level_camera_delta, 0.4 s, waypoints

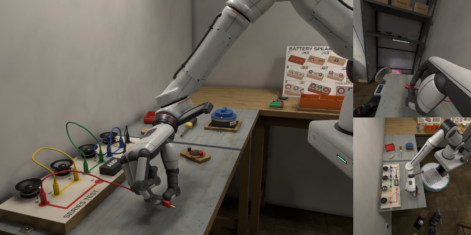R -41 388 622, 16 85 -50, -65 -29 -70, 0, tips 25 50 154, 26 77 157, 9 64 91, -14 60 81, -31 59 74. Base. Camera 1232, -1 29 96, 100 2 0

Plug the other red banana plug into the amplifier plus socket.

R489475510497519528500t501508496i501492496m500500499r500502498l501500499 B500500500
